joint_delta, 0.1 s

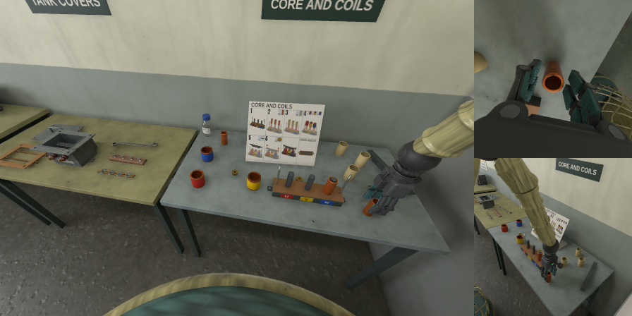R joints 146 16 -13 121 -13 -22 -97, 591 -406 65, 0 1 -100, -100 1 0, 52. Torso joints 475. Base. Camera 132 14 641, 72 13 -68, 18 -98 0

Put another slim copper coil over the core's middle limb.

R500500500500500500500477 B500500500
